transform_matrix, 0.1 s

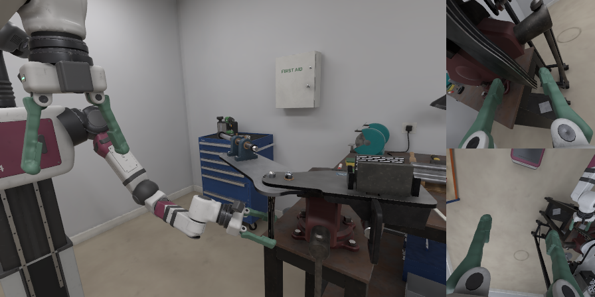R 526 29 1307, 0 0 -100, 0 100 0, 100. L 602 437 996, 79 51 -33, 40 -85 -36, 67. Camera 887 -72 1374, -64 73 -22, 76 65 -6
right matrix: -1.000 0.000 -0.001 0.526 0.000 1.000 -0.002 0.029 0.001 -0.002 -1.000 1.307; gripper: 0.100
left matrix: 0.464 0.397 0.792 0.602 -0.150 -0.846 0.512 0.437 0.873 -0.357 -0.332 0.996; gripper: 0.067

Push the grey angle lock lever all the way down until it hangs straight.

right matrix: -1.000 0.004 -0.004 0.529 0.004 1.000 -0.003 0.028 0.004 -0.003 -1.000 1.305
left matrix: 0.464 0.397 0.792 0.582 -0.150 -0.846 0.512 0.418 0.873 -0.356 -0.333 1.004; gripper: 0.100
